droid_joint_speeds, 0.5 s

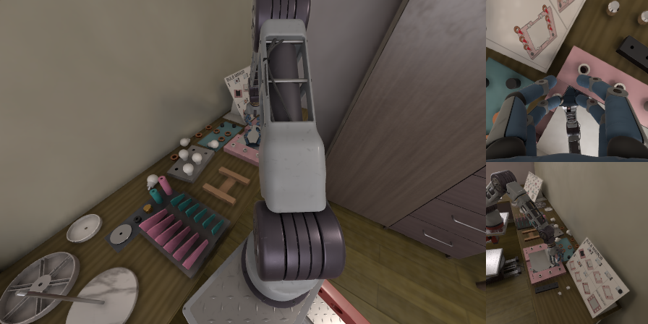R joints 44 48 88 -3 22 97, 834 -506 61, 26 -28 -92, -75 -67 -1, 30, tips 18 -23 147, 18 23 146, -18 22 147, -18 -19 143. Torso joints 318. Base. Camera 295 133 571, 49 -50 -72, -71 -70 0

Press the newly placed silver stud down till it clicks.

[0.11, 0.00, -0.18, 0.13, 0.11, -0.22, 0.75, 0.000, 0.000, 0.000, 0.000, 0.002, -0.001, 0.000, 0.004, 0.000, 0.000, -0.006, 0.001, 0.000, 0.000, 0.000, 0.000]
